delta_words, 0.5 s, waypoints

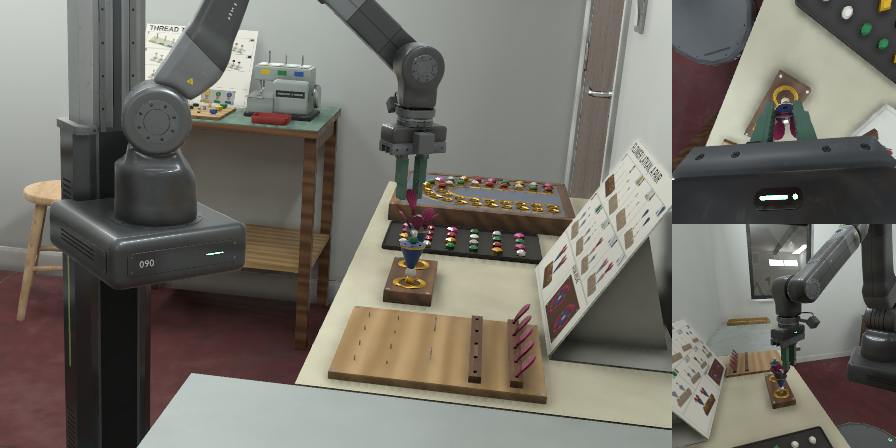R 153 401 1669, 0 100 0, 89 0 46, 23. Base. Camera 538, 2 27 96, 100 -6 0

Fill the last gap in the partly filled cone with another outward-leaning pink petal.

R down 5 near 1 close 5 B500500500
